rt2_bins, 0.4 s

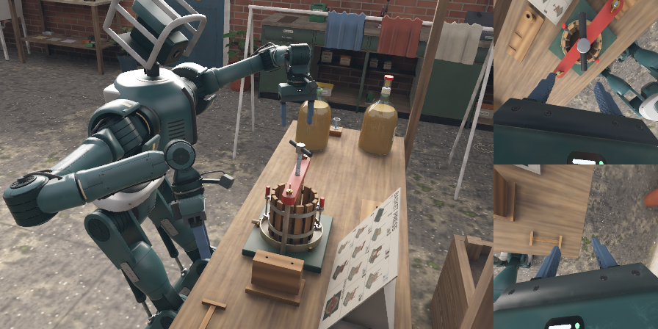R 363 -417 321, 35 -19 -92, 37 -87 32, 60. L 440 161 412, 8 -2 -100, -88 -47 -6, 74. Base. Camera 643 -1102 913, -24 85 -46, 95 30 5

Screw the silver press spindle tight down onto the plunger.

0 128 128 128 128 128 128 116 96 186 129 122 111 173 71 128 128 128
